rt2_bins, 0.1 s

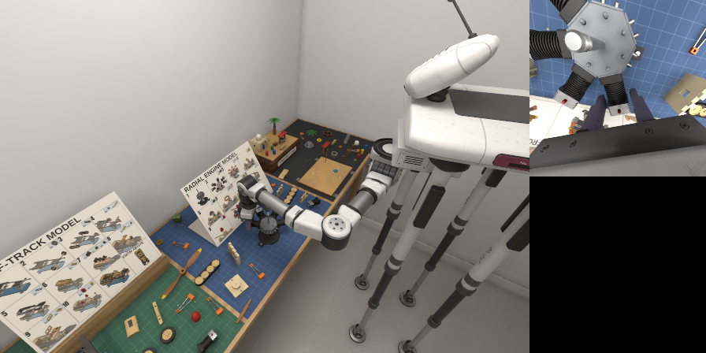R 720 238 70, 2 1 -100, -19 98 0, 42. Base. Camera 365 892 965, 30 -70 -65, -93 -36 -3

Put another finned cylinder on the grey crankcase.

0 128 128 129 128 128 128 157 128 128 128
